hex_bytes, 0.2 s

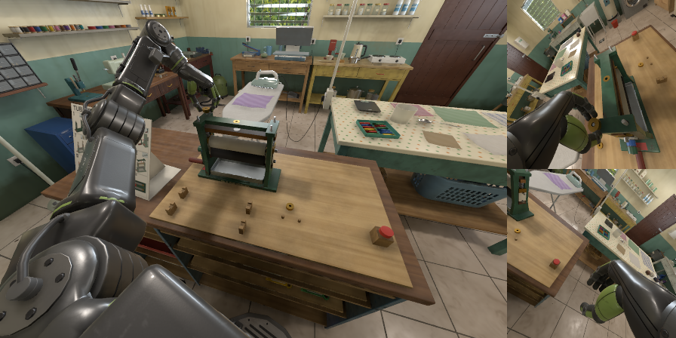R 450 183 35, 0 100 0, 26 0 96, 34, tips 15 22 125, 21 72 125, 4 71 125, -12 72 121, -27 74 109. L -171 243 597, -1 100 0, -99 -1 -14, 25, tips 17 -27 124, 24 -67 125, 6 -69 125, -9 -41 57, -22 -42 51. Base. Head 30 42. Camera 526, 0 67 74, 100 0 0

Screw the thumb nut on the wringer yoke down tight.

800800800800800800A5B80080080080080080080080080080080080080080080080B7F77F97FE803669B5B7F88218038007EC80080080080080781A81B7F87FB811800800800800800
